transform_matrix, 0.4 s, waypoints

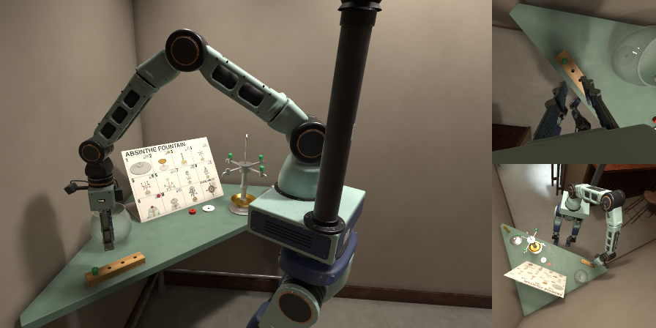R 493 297 126, 0 0 -100, 81 -59 0, 35. Base. Camera -226 707 658, 50 -80 -35, -84 -54 5
matrix: 0.588 0.809 0.000 0.493 0.809 -0.588 -0.003 0.297 -0.002 0.002 -1.000 0.126; gripper: 0.035
base: 0.000 0.000 0.000

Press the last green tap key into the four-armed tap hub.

matrix: 0.521 0.853 0.005 0.508 0.853 -0.521 0.007 0.345 0.009 0.000 -1.000 0.101
